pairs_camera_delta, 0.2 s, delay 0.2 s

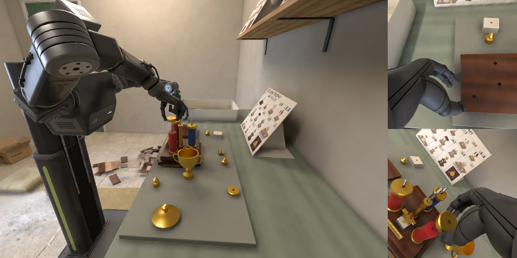R -88 -45 715, 1 93 37, 98 -8 18, 35, tips 13 13 105, 20 61 106, 5 61 105, -9 35 47, -18 35 43. L -81 -71 1120, -17 97 -17, -86 -23 -46, 36, tips 13 -15 105, 20 -64 105, 5 -64 105, -8 -33 55, -18 -33 50. Base. Camera 440, 0 -93 -37

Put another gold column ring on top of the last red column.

R: position x=+1 y=+13 z=+3 rotation rx=+0.6 ry=-0.2 rz=+0.4 grip=-15 thumb thumb_x=+1 thumb_y=+13 thumb_z=-2 index index_x=-1 index_y=-8 index_z=-1 middle middle_x=+0 middle_y=-6 middle_z=-1 ring ring_x=+0 ring_y=+0 ring_z=+0 little little_x=+0 little_y=+0 little_z=+0 | L: grip=-1 index index_x=-1 index_y=+0 index_z=+0 middle middle_x=+0 middle_y=+0 middle_z=-1 ring ring_x=+0 ring_y=+0 ring_z=+0 little little_x=+0 little_y=+0 little_z=+0 | base forward=+0 left=+0 turn_left=+0.0
